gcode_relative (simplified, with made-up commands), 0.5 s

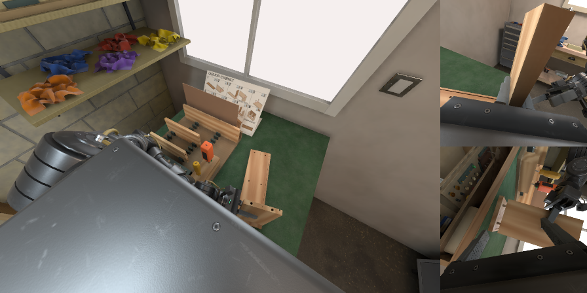R 178 -72 82, 72 67 -18, -19 45 87, 110. L 269 -6 170, 28 -92 -26, -96 -29 0, 15. Base. Head 34 55. Camera 110 40 762, 47 32 -82, 56 -83 0

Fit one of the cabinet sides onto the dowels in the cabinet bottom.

T2 G91 G1 X1.3 Y-2.9 Z-11.7 A0.0 B0.0 C0.0 S0.0
